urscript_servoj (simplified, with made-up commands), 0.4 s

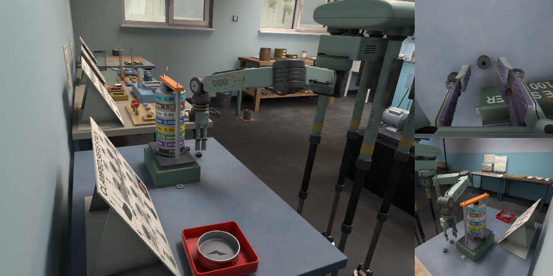R joints -31 100 103 102 -98 -76 -61, 709 -160 62, 0 0 -100, 13 99 0, 44. Torso joints 617. Base. Camera 1114 874 525, -36 -86 -37, -93 37 5
servoj([-0.5352, 1.7511, 1.7950, 1.7730, -1.7034, -1.3209, -1.0695])
rq_move(162)
set_torso([0.617])
set_base([0.000, 0.000, 0.0000])

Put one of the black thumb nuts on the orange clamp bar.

servoj([-0.5239, 1.6973, 1.8511, 1.7647, -1.6396, -1.2728, -1.1952])
rq_move(202)
